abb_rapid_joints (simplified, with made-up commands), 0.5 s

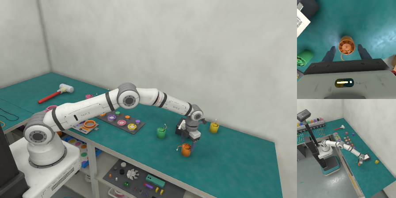R joints 51 64 51 0 65 -18, 518 -567 68, 0 0 -100, -54 -84 0, 72. Torso joints 499. Base. Camera -338 -671 807, 80 35 -48, 43 -90 7
MoveAbsJ [51.1,63.9,50.6,0.0,65.4,-18.5], v10, fine, tool0;
g_MoveTo 72.0;
Set_torso [498.7];
Set_base [0.0,0.0,0.0];

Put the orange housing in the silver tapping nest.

MoveAbsJ [51.1,65.5,51.2,0.0,63.1,-18.4], v50, fine, tool0;
